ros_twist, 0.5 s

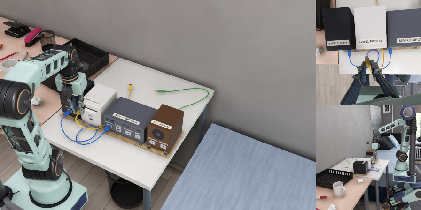R 314 78 889, 13 3 -99, 24 -97 0, 16. Base. Camera -449 -637 1815, 67 32 -66, 46 -89 4

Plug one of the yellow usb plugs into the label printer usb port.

twist: {linear: {x: 0.011, y: -0.004, z: -0.121}, angular: {x: 0.00, y: -0.01, z: -0.37}}
gripper: {position: 0.009}
cmd_vel: {linear: {x: 0.000, y: 0.000}, angular: {z: 0.000}}
